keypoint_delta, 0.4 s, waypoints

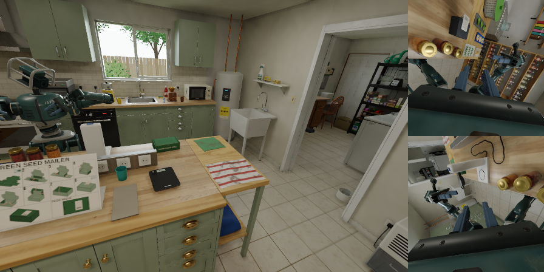R -1210 398 998, 74 51 44, -44 86 -25, 30. L -1019 394 1112, -73 50 -47, -42 -87 -27, 31. Base. Camera 770, 3 42 91, 100 -6 0

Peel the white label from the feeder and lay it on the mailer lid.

R494513484501500497501500498 L500500499
